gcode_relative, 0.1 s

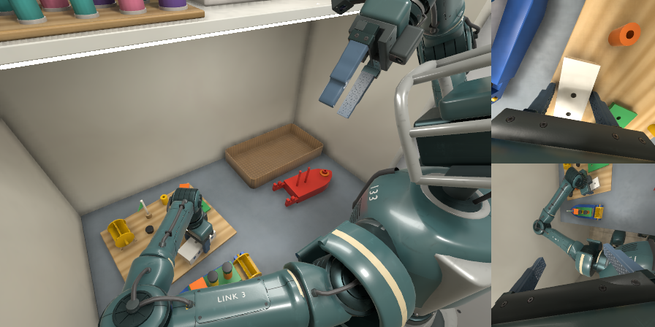R 196 159 544, -5 54 -84, 24 -81 -53, 110. L 402 357 32, 0 0 -100, 93 37 0, 66. Base. Camera 18 450 710, 60 -42 -68, -56 -83 2

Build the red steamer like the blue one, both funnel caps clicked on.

T2 G91 G1 X0.0 Y0.0 Z0.0 A0.0 B0.0 C0.0 S58.5
